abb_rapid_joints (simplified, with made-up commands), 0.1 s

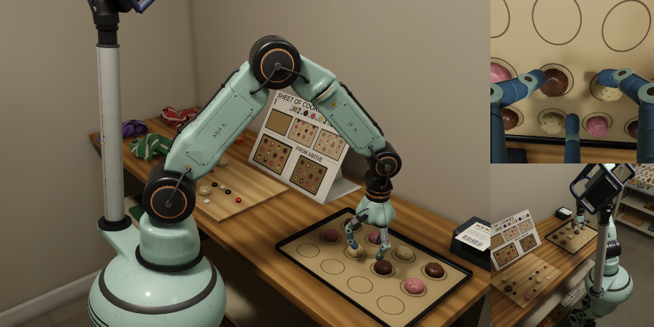R joints 34 29 105 6 41 -104, 393 -275 74, 0 0 -100, 41 91 0, 64, tips 0 -40 146, 35 20 147, -34 20 146. Torso joints 289. Base. Camera -448 -835 797, 55 71 -44, 78 -62 -2
MoveAbsJ [34.2,28.7,104.9,6.0,40.9,-104.1], v10, fine, tool0;
g_MoveTo 64.0;
Set_thumb [0.0,-40.0,146.4];
Set_index [34.9,20.0,146.7];
Set_middle [-34.3,20.1,146.3];
Set_torso [289.0];
Set_base [0.0,0.0,0.0];

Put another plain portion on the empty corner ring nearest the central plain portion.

MoveAbsJ [29.3,24.4,112.5,6.0,37.6,-99.6], v400, fine, tool0;
g_MoveTo 64.1;
Set_thumb [0.0,-40.4,146.8];
Set_index [35.3,20.8,146.1];
Set_middle [-34.3,20.3,146.2];
Set_base [-0.1,-0.1,0.0];
